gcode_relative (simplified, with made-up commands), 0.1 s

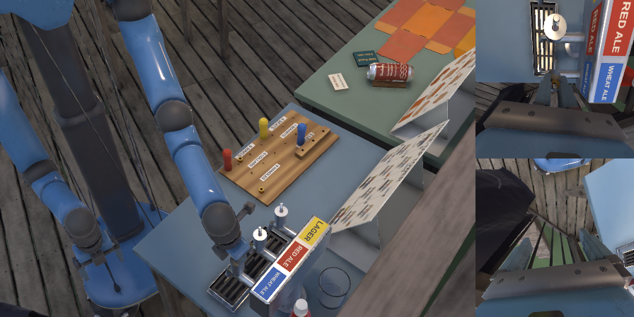R 478 -165 151, 0 0 -100, 0 100 0, 94. L 719 142 258, -3 20 -98, 99 15 0, 18. Base. Camera 1244 -154 1341, -56 33 -76, 54 84 -4

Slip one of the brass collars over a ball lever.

T2 G91 G1 X0.0 Y0.0 Z0.0 A0.0 B0.0 C0.0 S29.2
